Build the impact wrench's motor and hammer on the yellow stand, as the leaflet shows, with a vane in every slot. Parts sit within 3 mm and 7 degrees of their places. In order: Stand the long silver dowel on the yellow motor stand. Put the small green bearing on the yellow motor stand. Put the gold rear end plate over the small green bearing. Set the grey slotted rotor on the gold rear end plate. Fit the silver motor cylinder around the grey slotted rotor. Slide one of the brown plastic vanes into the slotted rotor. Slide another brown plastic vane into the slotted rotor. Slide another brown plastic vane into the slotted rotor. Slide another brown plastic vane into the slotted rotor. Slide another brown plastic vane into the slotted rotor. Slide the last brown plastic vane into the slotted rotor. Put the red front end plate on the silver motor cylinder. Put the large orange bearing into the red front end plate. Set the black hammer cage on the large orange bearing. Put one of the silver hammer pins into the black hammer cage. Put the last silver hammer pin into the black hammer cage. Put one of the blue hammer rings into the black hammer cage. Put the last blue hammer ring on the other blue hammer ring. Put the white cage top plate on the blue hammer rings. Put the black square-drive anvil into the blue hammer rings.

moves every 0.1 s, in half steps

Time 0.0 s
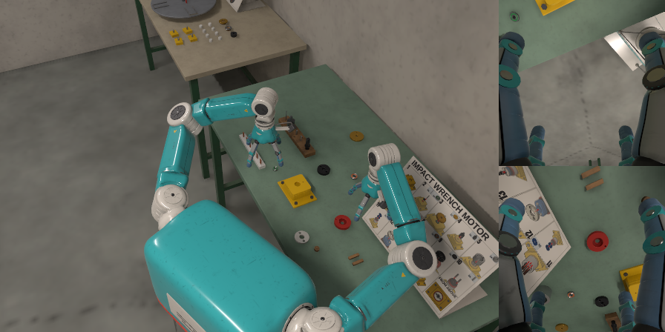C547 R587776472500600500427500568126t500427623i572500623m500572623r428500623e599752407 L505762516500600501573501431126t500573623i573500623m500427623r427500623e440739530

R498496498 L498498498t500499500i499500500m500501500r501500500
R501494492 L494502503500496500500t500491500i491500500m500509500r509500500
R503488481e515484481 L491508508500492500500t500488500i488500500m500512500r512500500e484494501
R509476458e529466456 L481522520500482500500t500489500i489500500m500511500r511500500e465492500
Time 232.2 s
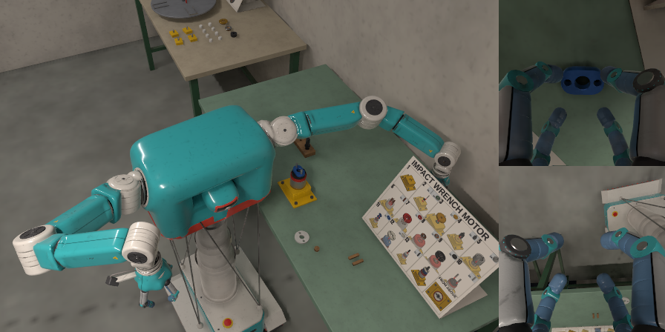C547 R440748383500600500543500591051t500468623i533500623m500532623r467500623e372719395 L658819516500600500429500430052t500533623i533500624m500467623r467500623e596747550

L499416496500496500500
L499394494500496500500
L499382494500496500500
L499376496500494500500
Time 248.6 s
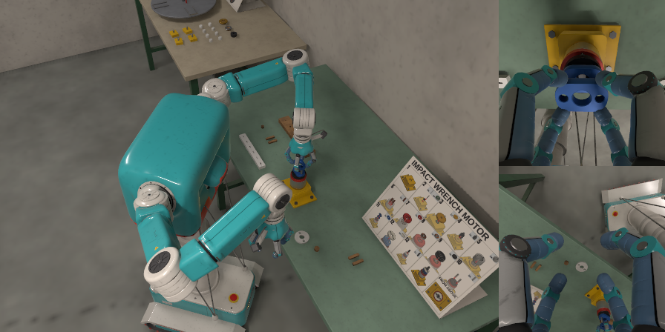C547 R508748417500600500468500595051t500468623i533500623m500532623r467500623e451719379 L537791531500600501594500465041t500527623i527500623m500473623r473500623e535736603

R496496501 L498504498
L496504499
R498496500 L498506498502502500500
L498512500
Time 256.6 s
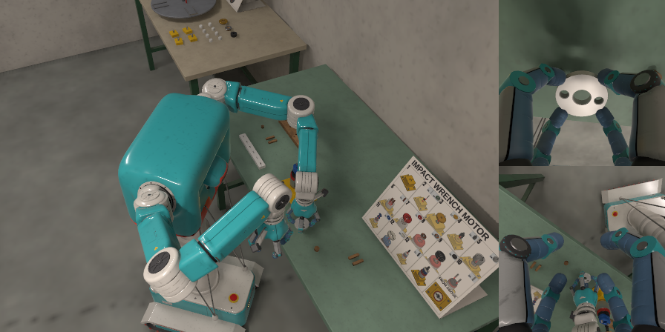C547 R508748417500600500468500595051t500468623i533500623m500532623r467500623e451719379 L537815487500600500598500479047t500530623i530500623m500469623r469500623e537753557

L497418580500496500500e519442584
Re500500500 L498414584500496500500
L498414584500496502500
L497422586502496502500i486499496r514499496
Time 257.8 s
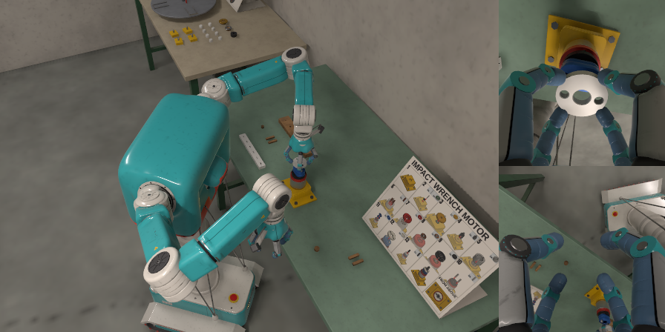C547 R508748417500600500468500595051t500468623i533500623m500532623r467500623e451719379 L537788531500600500599500486047t500530623i530500623m500469623r469500623e535733603

L499520506i486498496r514498496
L498508500i486498495r514498495
Li486498495r514498495
L498496500i486498495r514498495
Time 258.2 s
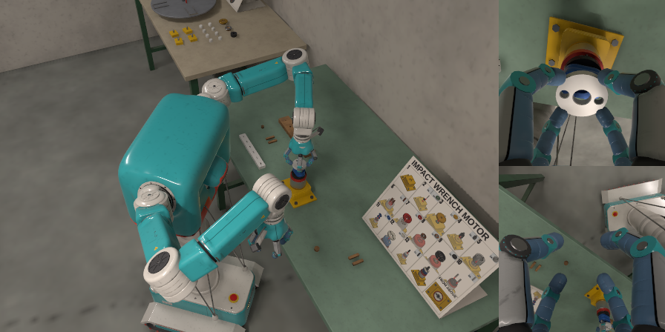C547 R508748417500600500468500595051t500468623i533500623m500532623r467500623e451719379 L537790532500600500599500487047t500530623i530500623m500469623r469500623e535735604

Li486498495r514498495
Li486498495r514498495
Li486498495r514498495
Li486498495r514498495
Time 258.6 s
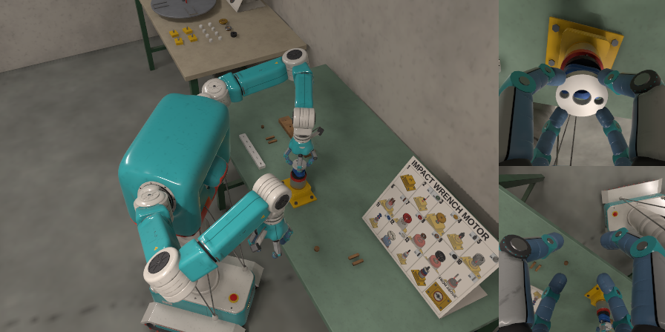C547 R508748417500600500468500595051t500468623i533500623m500532623r467500623e451719379 L537791532500600500599500487047t500530623i530500623m500469623r469500623e535735604

L498496498i486498495r514498496
Li486498495r514498496
L498496500500502498500i486498495r514498496
L498498500i486498495r514498495
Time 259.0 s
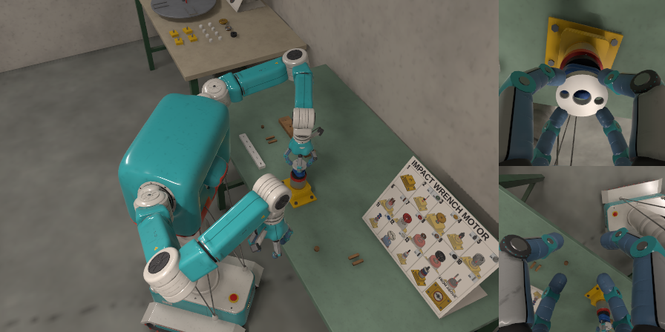C547 R508748417500600500468500595051t500468623i533500623m500532623r467500623e451719379 L537791531501600500599499486047t500530623i530500623m500469623r469500623e535735603

L498502500i486498495r514498495
L498506500i486498495r514498495
L498506500i486498496r514497496
L498504500i486497496r514497496
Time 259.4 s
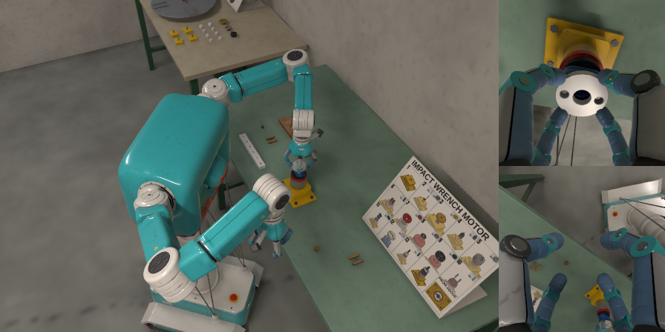C547 R508748417500600500468500595051t500468623i533500623m500532623r467500623e451719379 L537793531501600500599499486047t500530623i530500623m500469623r469500623e535736603

L498504500i486497495r514497495
L498506502i486497495r514497496
Li486497495r514497496
Li486497495r514497496
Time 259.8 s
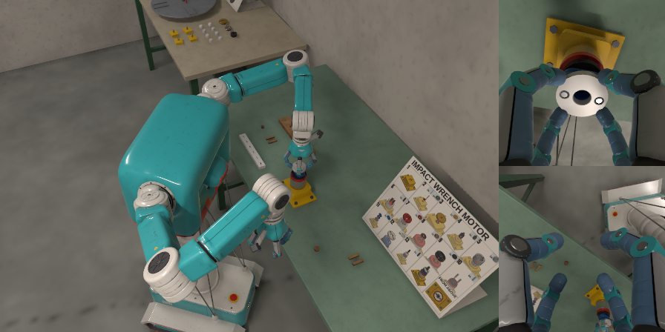C547 R508748417500600500468500595051t500468623i533500623m500532623r467500623e451719379 L537794531501600500599499486047t500530623i529500623m500469623r469500623e536737603

Li487497495r514497495
Li487497495r514497495
Lt500493498i490498497m500511497r511498497
Lt500497499i496499499m500504499r504499499
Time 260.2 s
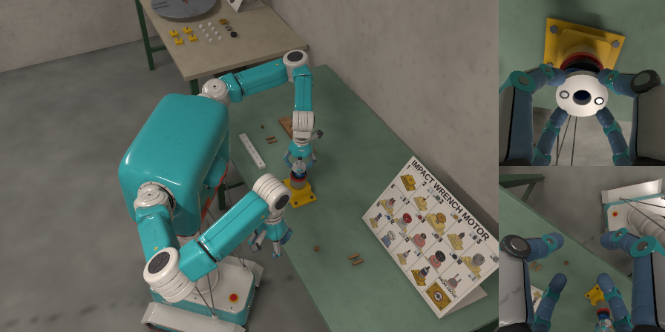C547 R508748417500600500468500595051t500468623i533500623m500532623r467500623e451719379 L537794531501600500599499486047t500530623i530500623m500469623r469500623e536737603

Lt500501500i501500500m500499500r499500500
Lt500502500i502500500m500498500r498500500
Lt500503500i503500500m500497500r497500500
Lt500503500i503500500m500497500r497500500
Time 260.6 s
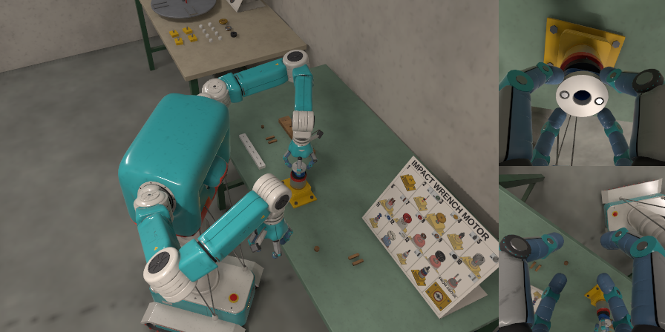C547 R508748417500600500468500595051t500468623i533500623m500532623r467500623e451719379 L537794531501600500599499486053t500533623i532500623m500467623r466500623e536737603

hold
Lt500502500i502500500m500499500
L498494500i502500500
L498484500t500501500m500499500
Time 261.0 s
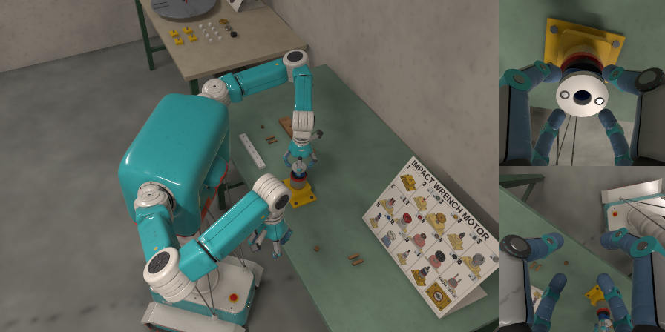C547 R508748417500600500468500595051t500468623i533500623m500532623r467500623e451719379 L536794531501600500599499486056t500535623i535500623m500465623r465500623e535737603

L499472504
L503462516500502500500
L507458529
L512474545500504500500
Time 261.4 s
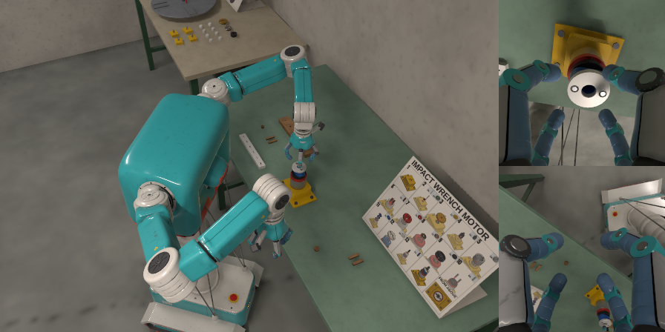C547 R508748417500600500468500595051t500468623i533500623m500532623r467500623e451719379 L538787536501600500599499485057t500535623i535500623m500464623r465500623e534734607

L514494560500506500500
L519510578500506500500
L524518593500506500500
L526522605500508500500
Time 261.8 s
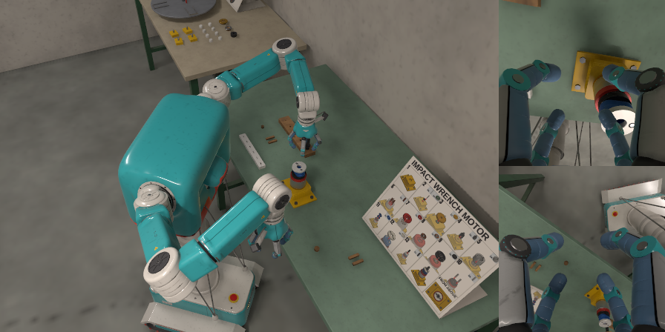C547 R508748417500600500468500595051t500468623i533500623m500532623r467500623e451719379 L542790553501600500598499480057t500535623i535500623m500464623r465500623e527735621

L527524611500510500500
L527524607500510500500e439498569
L526522601500508500500e441496559
L521522588502506500500e451498545
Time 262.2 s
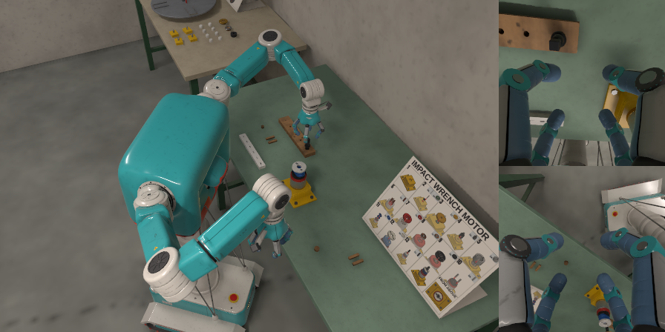C547 R508748417500600500468500595051t500468623i533500623m500532623r467500623e451719379 L548795576500600500596499474057t500535623i535500623m500464623r465500623e513735637

L516524570502506500500e463498531
L512534549
L507542531500502500500
L503536516500502500500
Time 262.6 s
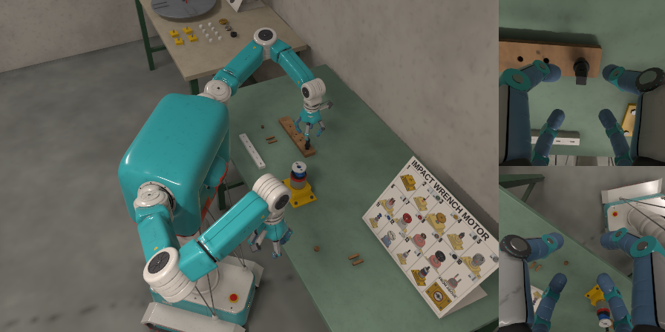C547 R508748417500600500468500595051t500468623i533500623m500532623r467500623e451719379 L550803585500600500596500471057t500535623i535500623m500464623r465500623e508736642

L499522506
L498508500
hold
hold
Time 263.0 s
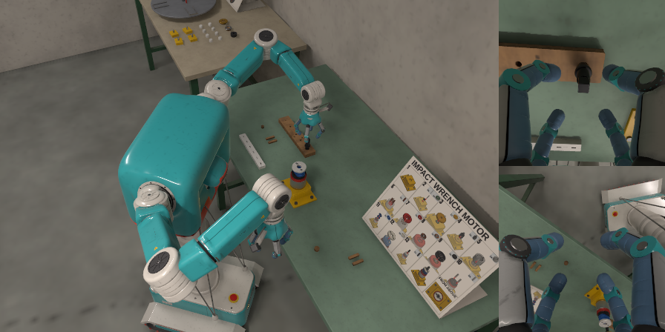C547 R508748417500600500468500595051t500468623i533500623m500532623r467500623e451719379 L550806585500600500596500471057t500535623i535500623m500464623r465500623e508737642

L498508498t500496500i496500500m500503500r504500500
L497522496t500488500i489500500m500511500r511500500
L497538496t500488500i489500500r512500500
L498544500t500495500i490500500m500511500r510500500
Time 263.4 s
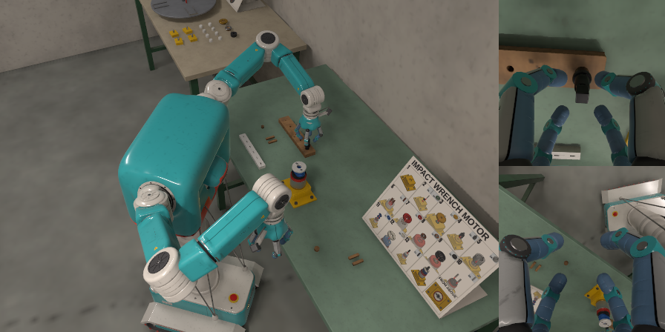C547 R508748417500600500468500595051t500468623i533500623m500532623r467500623e451719379 L550812585500600500596500470038t500525623i527500623m500473623r474500623e509739641

L498536500t500496500i495500500m500504500r505500500
L498520500i496500500m500504500r503500500
L498508500t500493498i493500497m500507497r508500497
Lt500499500i499500500m500502500r501500500
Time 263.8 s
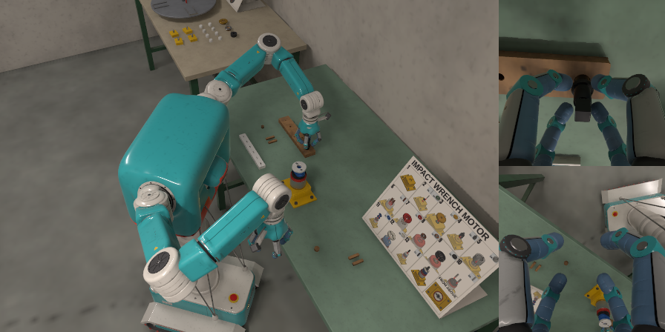C547 R508748417500600500468500595051t500468623i533500623m500532623r467500623e451719379 L550817585500600500596500471028t500520622i520500622m500479622r480500622e510742641

Lt500495498i493500498m500507498r507500498
Lt500502501i502500502m500498502r498500502
Lt500498501i499500501m500501501r501500501
Lt500498501i498500501m500502501r502500501
Lt500496500i496500500r504500500
Lt500495500i495500500m500504500r505500500
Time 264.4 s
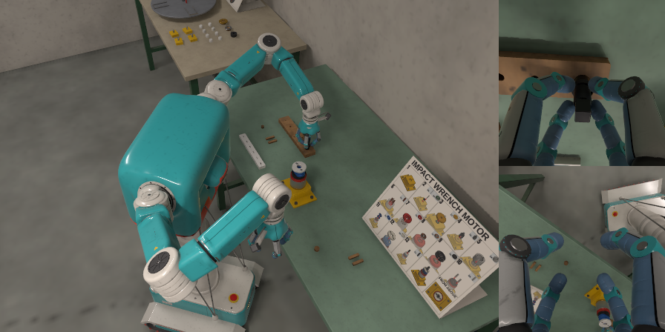C547 R508748417500600500468500595051t500468623i533500623m500532623r467500623e451719379 L550817585500600500596500471022t500518623i518500623m500482623r483500623e510742641

Lt500495500i495500500m500504500r505500500
Lt500495500i495500500m500504500r505500500
Lt500495500i495500500m500505500r505500500
Lt500501500i500500499m500505500r500500499
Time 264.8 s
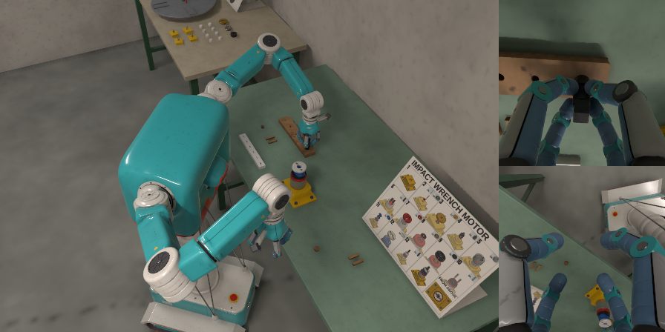C547 R508748417500600500468500595051t500468623i533500623m500532623r467500623e451719379 L550817585500600500596500471014t500513624i514500624m500485623r486500624e510742641

Lt500497498i495500497m500504498r505500497
Lt500492496i489500494m500509495r512500494
Lt500487493i483500491m500514491r517500491
Lm500515491r517500491
